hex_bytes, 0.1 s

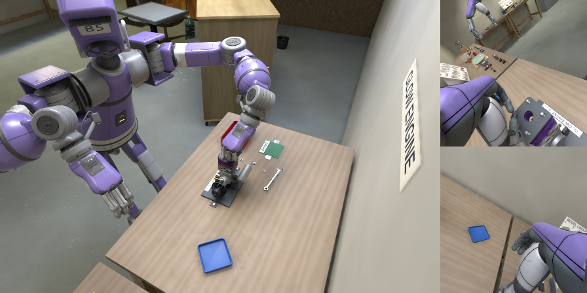R -259 534 396, 0 100 0, 78 0 -62, 69, tips 15 5 125, 21 89 125, 4 89 126, -12 89 122. L 36 635 632, 0 100 1, 70 -1 71, 5, tips 17 -33 106, 18 -61 108, 6 -44 65, -10 -41 57. Base. Camera 796, 0 68 74, 100 1 0

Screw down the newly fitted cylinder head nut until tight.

80080080080080080047A8008008008008008008008008008008008007FC8098007FC8065F1F38800800800800800800800800818800806815800800800
